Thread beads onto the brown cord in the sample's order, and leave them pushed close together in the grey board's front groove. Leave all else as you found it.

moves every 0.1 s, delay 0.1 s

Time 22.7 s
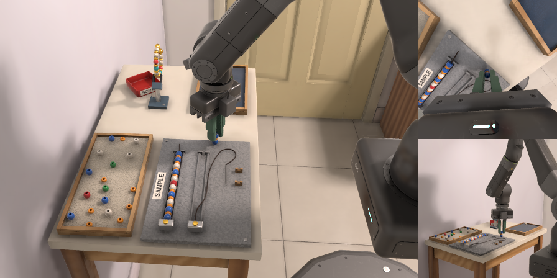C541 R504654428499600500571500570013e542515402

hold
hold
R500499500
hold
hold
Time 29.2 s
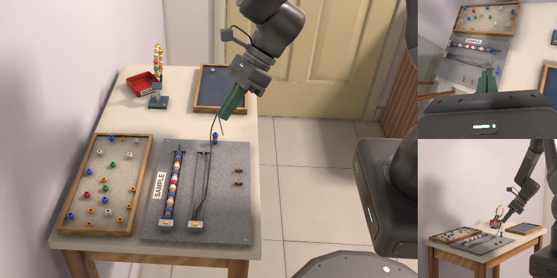C541 R507637426447578466468519593001e565506416

R496502507507487513500
R498504504505492508500
R499503501503496504500
R501501499
R501500499
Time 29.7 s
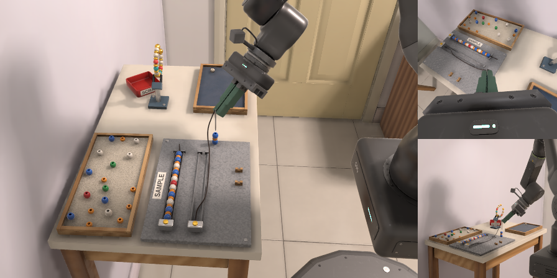C541 R505638429440571463448500585001e563509423

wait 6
R501500498
hold
hold
R500499499
hold
hold
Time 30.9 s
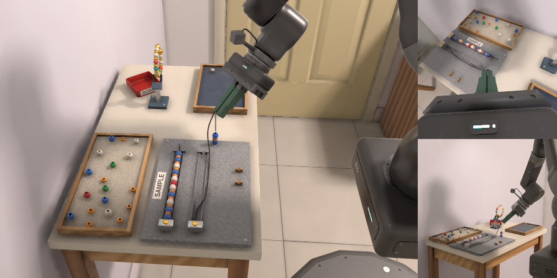C541 R506639429440571463448500585001e563509423

R500502499
R500505499
R500506499
R501507499
R501510499
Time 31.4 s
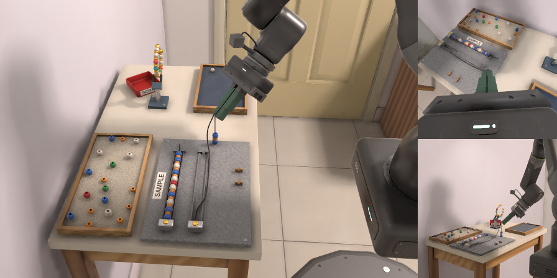C541 R505641429440571463448500585001e562510425

R501513499
R500514499
R501512499
R500507499500502497500
R500502499501504492500
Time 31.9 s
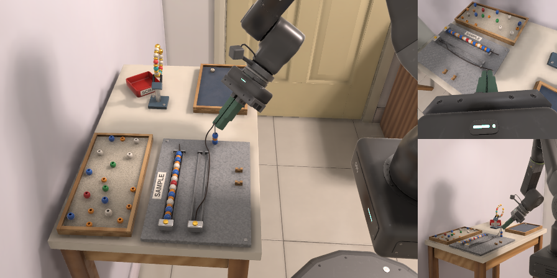C541 R505647429440571464448500586001e557515429

R500499498501505487500
R500499498502507484500
R500499499502508483500
R500500499502508483500
R499501499503508482500
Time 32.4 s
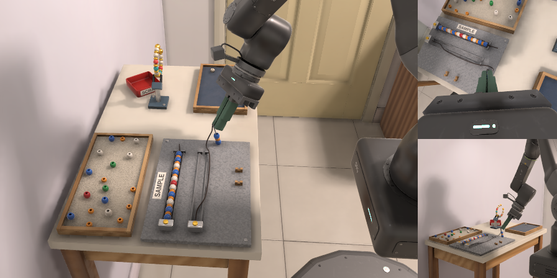C541 R505648429456585471460510591001e556511419

R498501499504507482500
R498501499504507483500
R500502499504508483500
R500503499505508482500
R499503499505507482500
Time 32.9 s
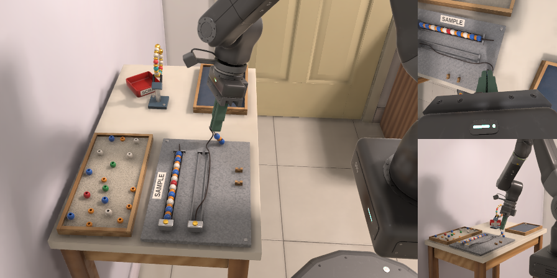C541 R504649428483597481477515596001e551511409

R499503499505506483500
R500504499506506483500
R500504499506505482500
R500504499506505482500
R500504500507505483500
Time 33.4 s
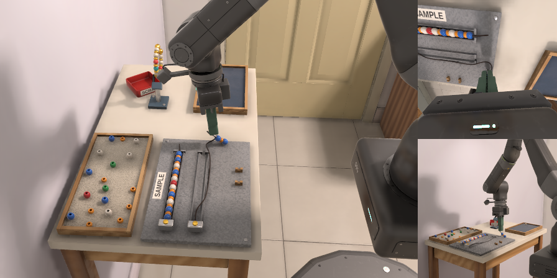C541 R503651428514599491491511599001e541516404

R501505499507504483500
R501505499507503483500
R500505499506503482500
R500505499504502482500
R500506500501501481500
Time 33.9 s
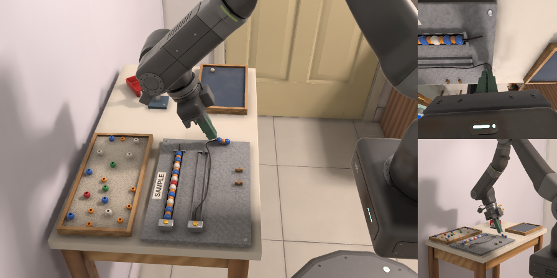C541 R503653428545589500500500600001e529527401

R501505500500500481500
R502503500500499481500
R502499502502496483500
R500495504503492485500
R500492506504489486500
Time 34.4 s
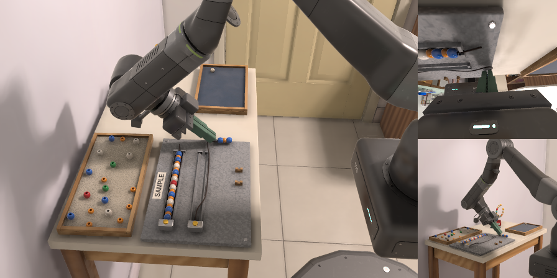C541 R503655429572569504496499600001e516543401

R500491507504487487500
R500490508504486487500
R501489508504486487500
R501489509505486488500
R501490509505486488500
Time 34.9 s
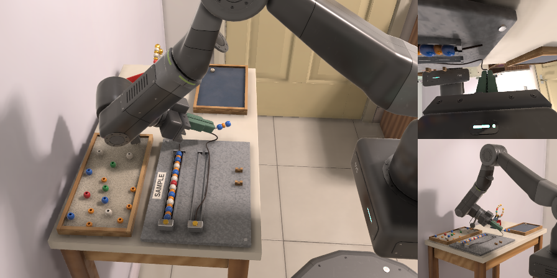C541 R503650433583549527471496596001e511551396

R502490509505486487500
R503489509504486487500
R504489509504486487500
R503490509505487488500
R503492508504489490500
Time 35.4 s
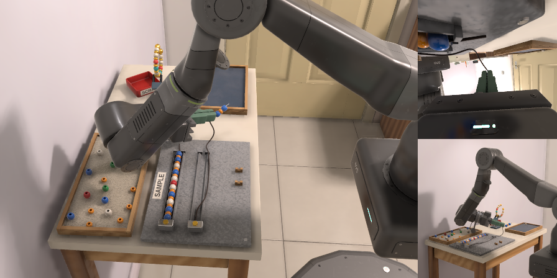C541 R504644438582527551447498585001e508555392

R502493505502492493500
R502496503501496496500
hold
R501500500
hold
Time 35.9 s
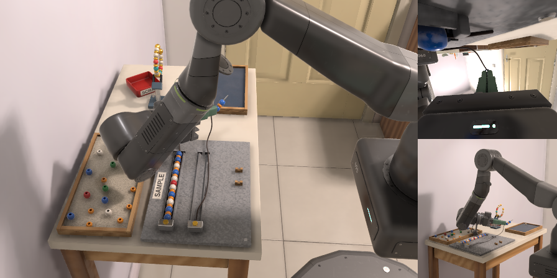C541 R504642440578518560439501579001e508557390

hold
hold
R502500501
hold
hold
R501499500
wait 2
R501502499499503503500
R502505497497506506500
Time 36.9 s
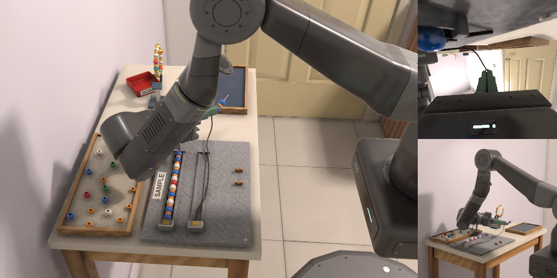C541 R504642440578518560439501579001e508557390

R504508496495509510500
R505511495493513514500
R506513494492515516500
R507514493492516516500
R507513490492516516500
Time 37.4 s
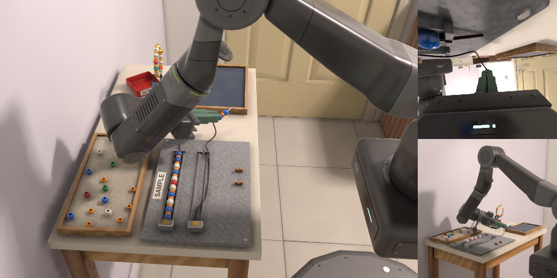C541 R506648438582539542455498590001e510552394

R506511488493517516500
R505509483495516515500
R504507479497515513500
R503505481498513510500
R503505486499510508500
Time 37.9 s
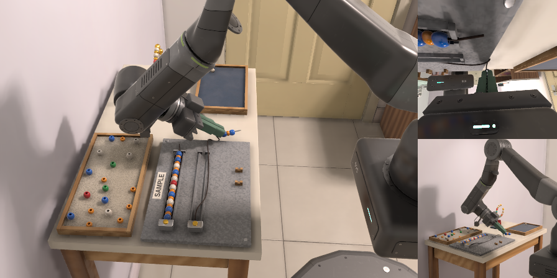C541 R508654430576564513483499599001e516544399

R502505492499506506500
R502505496499504504510
R501502499500502502508
R501501500500501501500
hold
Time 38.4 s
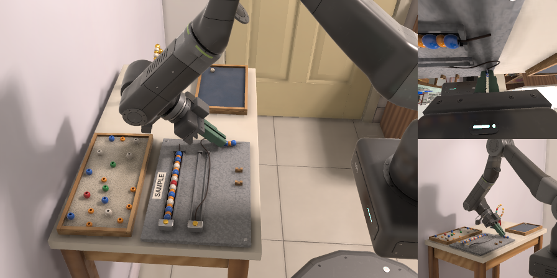C541 R509656426571571504495500600011e518541400

hold
hold
hold
hold
R501491499500500502500
R501484499500500504500
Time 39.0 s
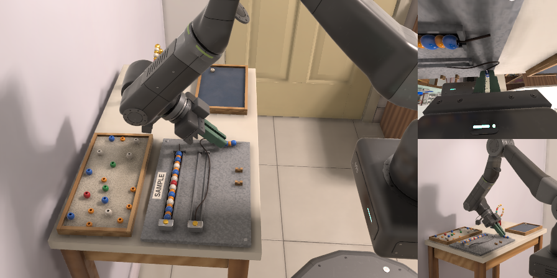C541 R509656426570571504495500600009e518541400

R502486500499500512500
R503493500499500519500
R503496500499500524500
R502498500498500526500
R501498500498500526500
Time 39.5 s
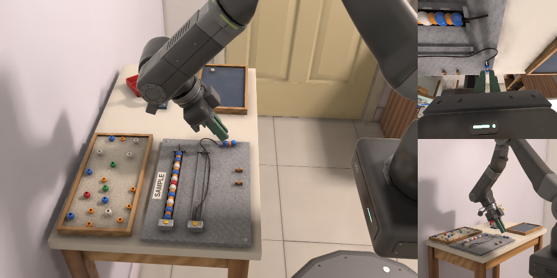C541 R510651426550586503495500600009e529526399

R501498500499500526500
R501498499499500524500
R501497499499500521500
R501498500499500515500
R501499500500500509500
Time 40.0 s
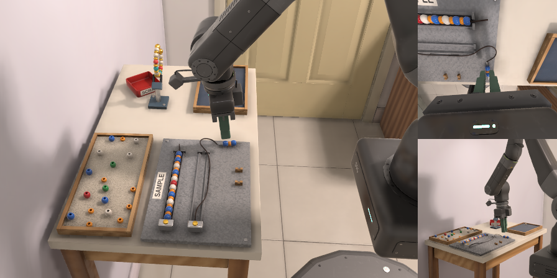C541 R510651426508600501495500600009e545513400

R500499500500500504500
hold
hold
hold
hold
R509503500
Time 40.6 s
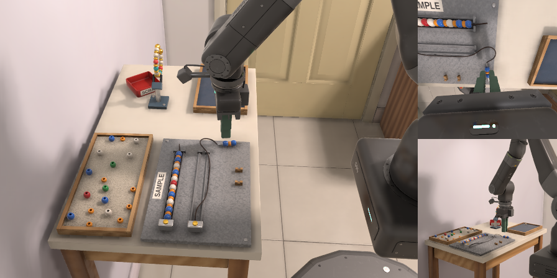C541 R510650426500600500495500600009e548511400

R518506501500499500500
R523510502499498500500
R522514502
R513516501500499500500
R503514500
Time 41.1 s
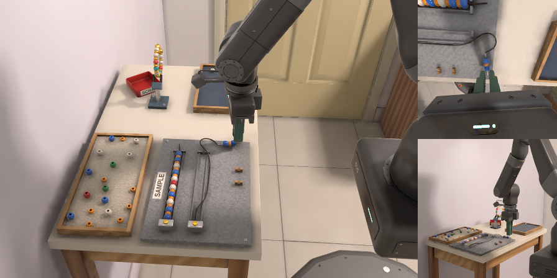C541 R518655427500600499494501600009e547512402

R500508499
hold
hold
R501500500500500500491
R500500500
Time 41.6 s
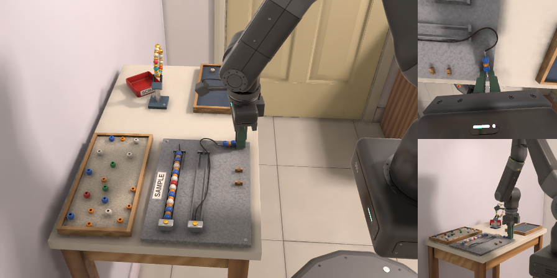C541 R519659427500600500493500600009e544514403

hold
hold
hold
hold
R501489500
R501477500501499499500
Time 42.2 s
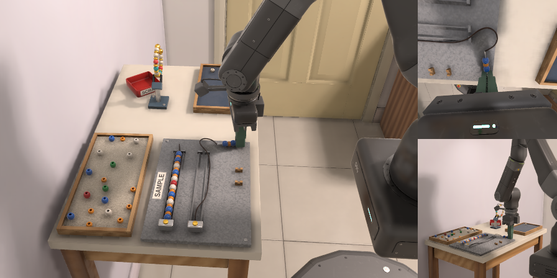C541 R519659427500600500493500600001e544514403

R500463501504493495500
R497456502507487489500
R495455503509484485500
R494457504510482483500
R492458504511481483500
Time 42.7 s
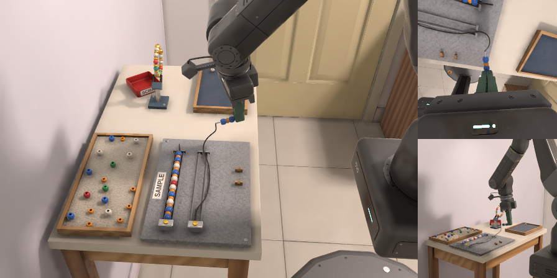C541 R517638428516598511473493596001e555506397

R491458503511480483500
R490459502511480482500
R490459502511480482500
R489460501511481482500
R488460499511481482500
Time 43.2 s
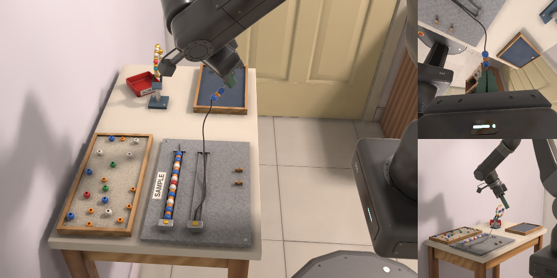C541 R512616430536585539438490578001e556505389

R487462498510481483500
R488466498509483484500
R492476499507487488500
R495485499505492493500
R499493499502496497500
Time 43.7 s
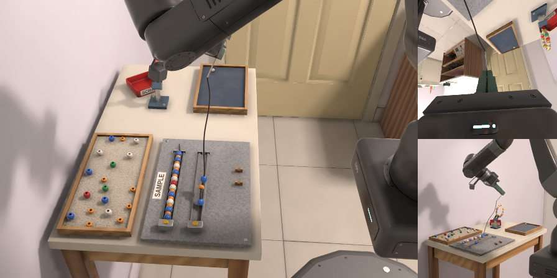C541 R506599429542566562417499556001e554506383

R501499501
R503508507498504501500
R504518512496509503500
R505531519493515506500
R507540523491519508500
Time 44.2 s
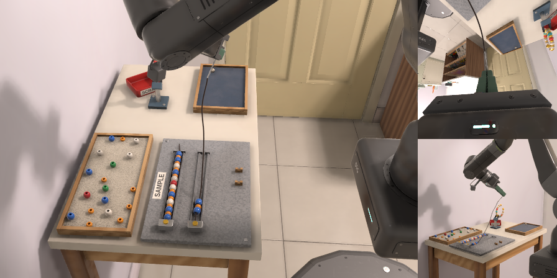C541 R506604432545569557421499562001e552507385

R508543523491521510500
R508542518491521511500
R508542512492521512500
R507541509493521512500
R507538504494521511500
